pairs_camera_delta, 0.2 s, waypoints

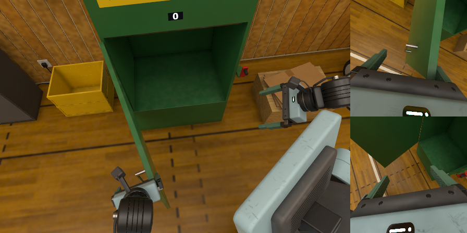R 291 -23 714, -62 17 77, 15 -93 33, 110. L -112 208 666, -13 -2 99, 94 -33 12, 110. Camera 1567, -5 -48 -88

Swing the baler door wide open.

R: position x=+0 y=+0 z=+1 | L: position x=-51 y=+19 z=-7 rotation rx=+1.9 ry=-1.4 rz=-1.0
